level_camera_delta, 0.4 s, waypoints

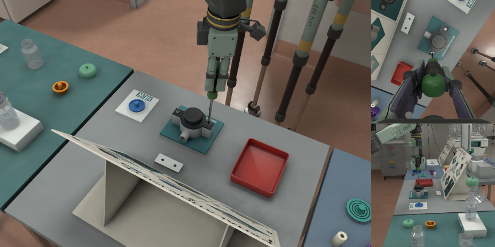R 74 520 559, -2 100 1, 0 -1 100, 31. Camera 734, 1 77 63, 100 -2 0

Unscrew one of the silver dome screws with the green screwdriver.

R498502500500389500491
